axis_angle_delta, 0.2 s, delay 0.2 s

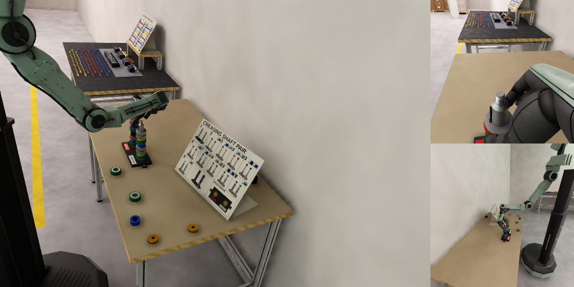R 250 573 172, -52 -7 -85, -14 99 0, 27, tips 19 23 149, 20 86 150, 8 53 76, -14 52 68. Base. Camera 743 -841 947, -4 86 -51, 98 12 13

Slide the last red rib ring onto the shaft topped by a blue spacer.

position: 0.5 0.0 0.2; gripper: 3.7; thumb: 0.1 -0.7 0.0; index: 0.0 0.9 0.0; middle: 0.0 -0.1 0.4; ring: 0.0 -0.2 0.3
base: 0.0 0.0 0.0
